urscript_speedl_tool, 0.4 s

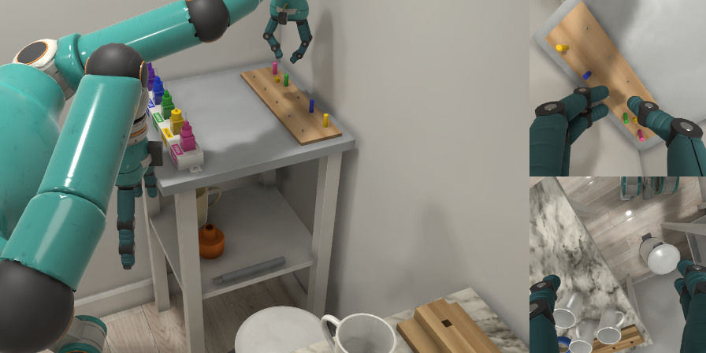R -170 605 691, 0 100 0, 0 0 100, 126, tips 0 -75 146, 12 74 147, -12 74 147. L 66 685 1388, 0 100 -1, -96 0 28, 20, tips 0 20 146, 12 -18 147, -12 -18 146. Base. Camera 847, 1 60 80, 100 -2 0

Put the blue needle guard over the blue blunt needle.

speedl(in_tool([0.000, 0.000, 0.000, 0.00, 0.00, 0.00]), a=5) # right
rq_move(0) # right
set_thumb([0.000, 0.000, 0.000]) # right
set_index([0.000, 0.000, 0.000]) # right
set_middle([0.000, 0.000, 0.000]) # right
speedl(in_tool([-0.016, -0.129, 0.169, 0.01, 0.01, 0.42]), a=5) # left
rq_move(213) # left
set_thumb([0.000, 0.000, 0.000]) # left
set_index([0.000, 0.000, 0.000]) # left
set_middle([0.000, 0.000, 0.000]) # left
set_base([0.000, 0.000, 0.000])
